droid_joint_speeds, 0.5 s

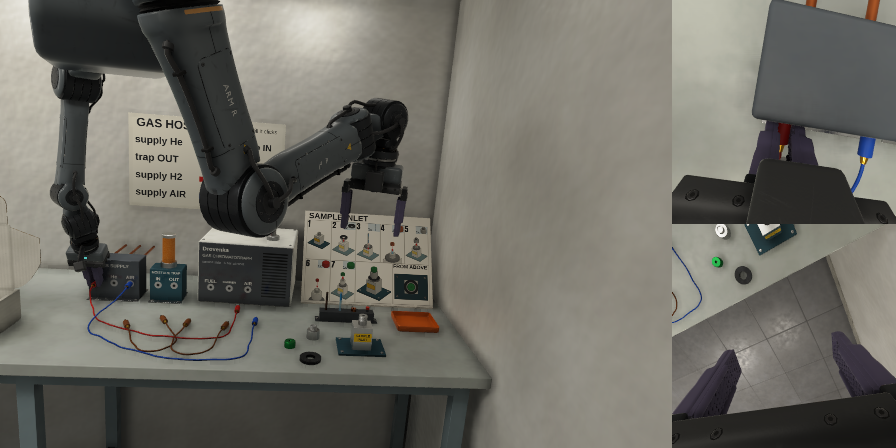R joints 16 -5 -30 98 19 -113 139, 461 -28 1170, 1 8 -100, 81 -59 -4, 94. L joints -40 60 -50 67 20 -19 138, -41 638 862, 15 39 -91, 94 -35 0, 13. Torso joints 728. Base. Camera -17 -842 1373, 43 88 -21, 90 -43 8

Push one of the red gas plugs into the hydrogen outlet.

[0.00, 0.01, 0.00, 0.01, 0.00, -0.01, 0.00, 0.00, 0.00, -0.02, 0.00, 0.02, -0.02, 0.00, -0.01, 1.00, 0.000, 0.000, 0.001, -0.001]
